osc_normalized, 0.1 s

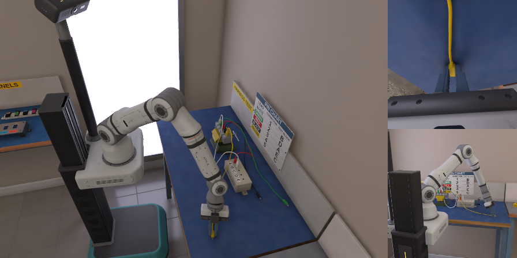R 453 -410 15, -9 -37 -92, 98 -22 -1, 10. Base. Camera 274 -946 1047, 12 75 -64, 99 -15 2

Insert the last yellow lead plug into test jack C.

[0.009, 0.017, 0.081, 0.074, -0.017, -0.026, 1.00, 0.000, 0.000, 0.000]
